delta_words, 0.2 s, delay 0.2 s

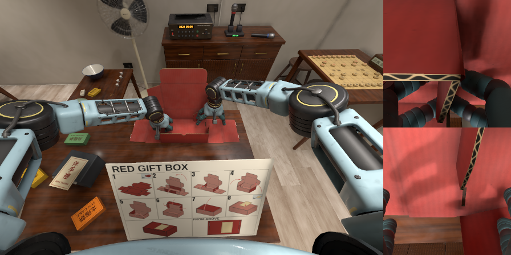R 96 565 475, 0 99 14, -100 0 0, 112, tips 19 -67 131, 19 66 131, -19 65 131, -19 -66 131. L -141 587 448, 1 94 33, -100 1 1, 0, tips 18 0 127, 19 -12 127, -19 -5 121, -19 8 122. Base. Head 0 53. Camera 607, 0 80 60, 100 0 0

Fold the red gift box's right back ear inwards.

R left 3 down 1 away 4 tipaway 0t500500500i500500500m500503499r500500500 L left 1 down 10 away 1 tipaway 0t501484490i500522489m500509496r500488494 B500500500 E500500
